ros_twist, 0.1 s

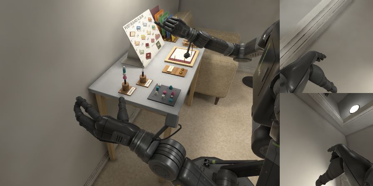R 524 -218 348, 98 -13 18, 3 88 47, 72, tips 15 -12 123, 15 106 124, 6 43 74, -10 40 66, -21 39 60. L 474 361 336, 76 -65 5, -60 -73 -32, 96, tips 15 12 123, 21 -106 124, 4 -106 125, -13 -107 122, -28 -104 102. Base. Camera 221 640 662, 34 -69 -64, -90 -43 -2

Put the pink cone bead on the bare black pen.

right_twist: {linear: {x: 0.022, y: 0.034, z: -0.166}, angular: {x: 1.80, y: 1.41, z: 0.43}}
right_gripper: {position: 0.072}
right_thumb: {thumb_x: 0.000, thumb_y: 0.000, thumb_z: 0.000}
right_index: {index_x: 0.000, index_y: 0.000, index_z: 0.000}
right_middle: {middle_x: 0.000, middle_y: 0.000, middle_z: 0.000}
right_ring: {ring_x: 0.000, ring_y: 0.000, ring_z: 0.000}
right_little: {little_x: 0.000, little_y: 0.000, little_z: 0.000}
left_twist: {linear: {x: 0.000, y: 0.000, z: 0.000}, angular: {x: 0.00, y: 0.00, z: 0.00}}
left_gripper: {position: 0.096}
left_thumb: {thumb_x: 0.000, thumb_y: 0.000, thumb_z: 0.000}
left_index: {index_x: 0.000, index_y: 0.000, index_z: 0.000}
left_middle: {middle_x: 0.000, middle_y: 0.000, middle_z: 0.000}
left_ring: {ring_x: 0.000, ring_y: 0.000, ring_z: 0.000}
left_little: {little_x: 0.000, little_y: 0.000, little_z: 0.000}
cmd_vel: {linear: {x: 0.000, y: 0.000}, angular: {z: 0.00}}
